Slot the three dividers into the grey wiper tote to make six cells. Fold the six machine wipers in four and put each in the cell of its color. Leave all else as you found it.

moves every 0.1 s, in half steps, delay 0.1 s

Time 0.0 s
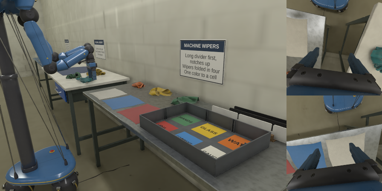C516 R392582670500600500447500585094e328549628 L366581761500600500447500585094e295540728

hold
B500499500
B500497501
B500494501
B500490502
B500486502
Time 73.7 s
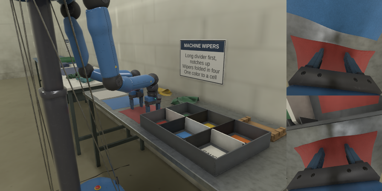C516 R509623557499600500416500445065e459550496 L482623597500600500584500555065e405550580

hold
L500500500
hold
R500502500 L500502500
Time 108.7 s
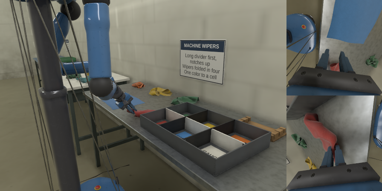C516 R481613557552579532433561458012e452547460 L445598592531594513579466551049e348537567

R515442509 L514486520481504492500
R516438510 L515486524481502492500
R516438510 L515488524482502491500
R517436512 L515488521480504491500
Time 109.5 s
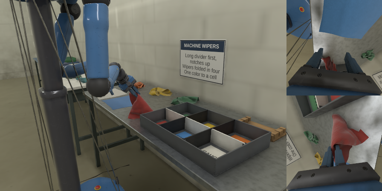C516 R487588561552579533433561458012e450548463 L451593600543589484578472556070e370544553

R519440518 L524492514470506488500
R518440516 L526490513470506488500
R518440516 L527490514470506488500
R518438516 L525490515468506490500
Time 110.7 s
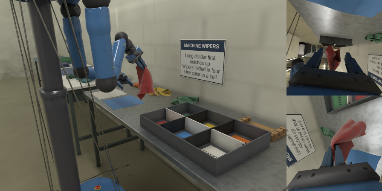C516 R499547572552579532433561458012e453550493 L468586610555540427582492557070e398550584

R517440517 L522486518470506488500
R514448514 L520488515474504490500
R513458510 L516490513481504492500
R511470507502500499500 L512492508485504494500
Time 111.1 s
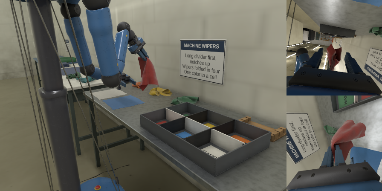C516 R503535576552579532433561458012e458548507 L473584614554518418584498555070e404548595

R508480507 L509494505489502496500
R504490505502500499500 L506498501
hold
L500500500
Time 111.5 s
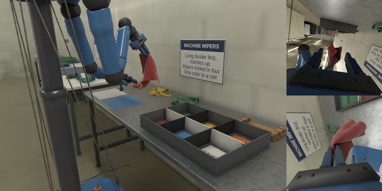C516 R505530578553578533433562459012e459547511 L475583615553509416585500553070e407547600

hold
hold
hold
hold
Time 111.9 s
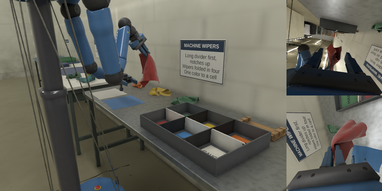C516 R505530578553578533433562459012e459547511 L475583615553510416585500553070e407547600

hold
hold
hold
hold
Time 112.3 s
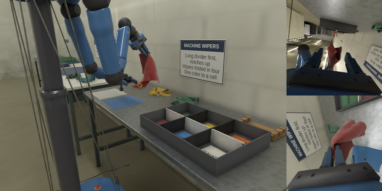C516 R505530578553578533433562459012e459547511 L475583615553510416585500553070e407547600

hold
hold
hold
hold
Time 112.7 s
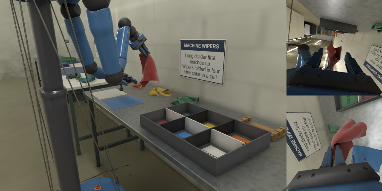C516 R505530578553578533433562459012e459547511 L475583615553510416585500553070e407547600

hold
hold
hold
hold
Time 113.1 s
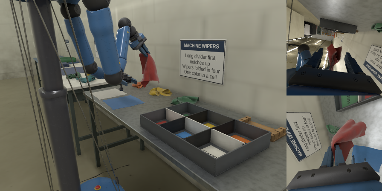C516 R505530578553578533433562459012e459547511 L475583615553510416585500553070e407547600

hold
hold
hold
hold
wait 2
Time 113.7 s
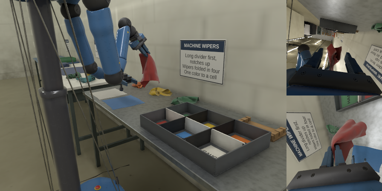C516 R505530578553578533433562459012e459547511 L475583615553510416585500553070e407547600

hold
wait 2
L499498493499494498495
L501496486499490498500
L504496476499484498500
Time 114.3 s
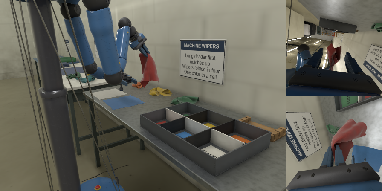C516 R505530578553578533433562459012e459547511 L475583614556509417583500556070e406548597

L506494467499478498500
L509494457499472498495
L512492451499468498500
L512490451499466498495
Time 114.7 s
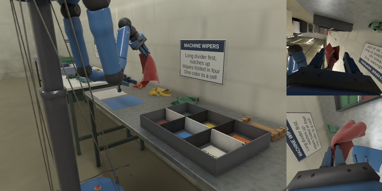C516 R505530578553578533433562459012e459547511 L477581607570508429572499570060e396551581

L511490453499464498500
L509492451497464497500
L509492451497464497500
L509492454499464498500
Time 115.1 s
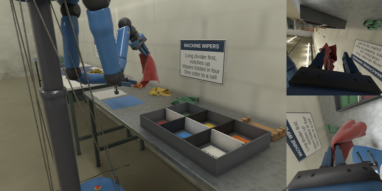C516 R505530578553578533433562459012e459547511 L480579596586506450550500586055e383549562

L509492454499466498500
L509490454499466496500
L507490455499466496500
L504492466499472498500
